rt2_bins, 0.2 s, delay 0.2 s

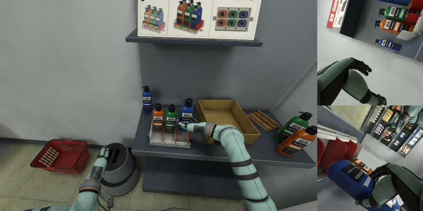R 481 -231 990, 96 3 -27, -3 100 -1, 50, tips 14 9 105, 17 72 105, 4 72 105. L 392 160 917, 74 15 -66, -66 36 -66, 65, tips 12 0 104, 18 -78 105, 3 -78 105. Base. Head -11 38. Camera 113 -17 1437, 73 -15 -67, -19 -98 1

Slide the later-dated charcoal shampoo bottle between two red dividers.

0 135 126 125 129 130 128 143 128 128 128 128 128 128 128 128 128 128 128 128 128 128 128 49 128 128 128 128 128 128 128 128 128 128 128 128 128 128
